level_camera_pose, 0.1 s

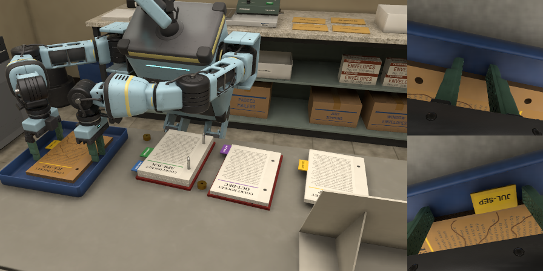R -510 610 906, -3 100 1, 26 -1 97, 109. L -336 611 861, 3 100 -1, -25 0 -97, 29. Base. Camera 632, 0 53 85, 100 1 0
R373653476497600501526499597109 L416653465503600499475500403029 B500500500

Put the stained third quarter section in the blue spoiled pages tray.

R372653477499600501525500597109 L417653466500600500475500403029
